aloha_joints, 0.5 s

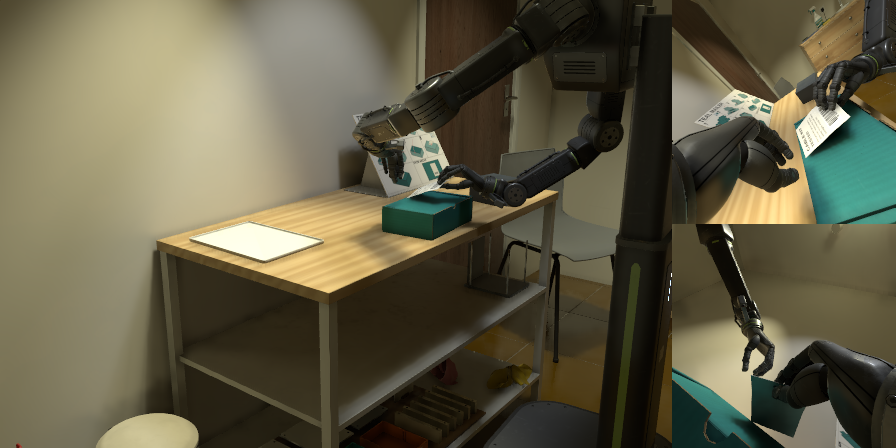R joints 1 17 -49 71 30 50 -13, 442 -15 924, 81 48 -33, 29 15 94, 0, tips 12 35 104, 17 43 105, 3 45 105, -10 50 101, -23 42 92. L joints 48 30 -66 66 108 -52 -70, 535 74 948, -4 -24 -97, -18 96 -23, 12, tips 13 -27 105, 18 -51 105, 4 -52 105, -10 -52 102, -23 -54 92. Torso joints 902. Base. Camera -420 1663 1339, 57 -78 -27, -81 -59 -1
[0.839, 0.519, -1.159, 1.146, 1.880, -0.902, -1.225, 0.15, 0.013, -0.027, 0.105, 0.018, -0.051, 0.105, 0.004, -0.052, 0.105, -0.010, -0.052, 0.102, -0.023, -0.054, 0.092, 0.021, 0.302, -0.849, 1.244, 0.519, 0.867, -0.226, 0.00, 0.012, 0.035, 0.104, 0.017, 0.043, 0.105, 0.003, 0.045, 0.105, -0.010, 0.050, 0.101, -0.023, 0.042, 0.092, 0.902, 0.000, 0.000, 0.000]

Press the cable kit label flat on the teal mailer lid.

[0.839, 0.519, -1.159, 1.144, 1.880, -0.902, -1.226, 0.14, 0.012, -0.027, 0.104, 0.018, -0.051, 0.105, 0.004, -0.051, 0.105, -0.010, -0.052, 0.102, -0.023, -0.054, 0.092, -0.050, 0.298, -0.799, 1.322, 0.597, 0.691, -0.255, 0.00, 0.013, 0.040, 0.103, 0.017, 0.038, 0.103, 0.004, 0.043, 0.105, -0.010, 0.050, 0.101, -0.023, 0.042, 0.092, 0.902, 0.000, 0.000, 0.000]
